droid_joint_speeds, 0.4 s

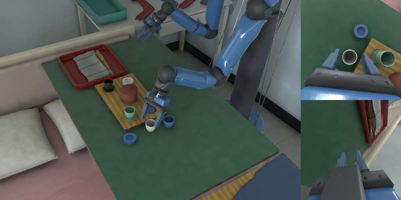R joints 4 -6 134 3 -86 -93, 502 -235 87, 67 0 -75, 75 0 67, 33. L joints 17 24 97 -9 -95 -164, 615 409 66, 37 26 -89, 58 -82 0, 68. Torso joints 547. Base. Camera 884 1376 1097, -20 -71 -67, -97 25 2

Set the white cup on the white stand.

[0.00, 0.00, 0.00, 0.00, 0.00, 0.00, 0.65, 0.00, -0.04, -0.06, 0.00, 0.11, 0.02, 0.28, 0.000, 0.000, 0.000, 0.000]
